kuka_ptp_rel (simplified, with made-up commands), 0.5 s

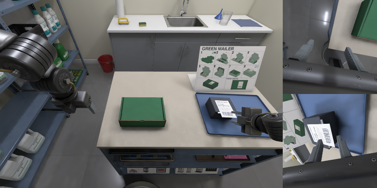R joints 100 86 -128 129 -29 -40 25, 450 -466 991, 64 -4 -76, -76 5 -64, 36. L joints 121 36 -120 138 -66 -1 6, 422 245 1093, 18 -1 -98, -2 -100 0, 80. Torso joints 829. Base. Head 0 48. Camera 128 0 1523, 67 0 -74, 0 -100 0

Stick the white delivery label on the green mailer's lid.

R: PTP_REL {A1 -7.89, A2 -3.67, A3 4.72, A4 -4.77, A5 4.34, A6 0.76, A7 -1.59}
L: PTP_REL {A1 0.09, A2 0.03, A3 0.02, A4 0.17, A5 -0.02, A6 0.00, A7 0.13}
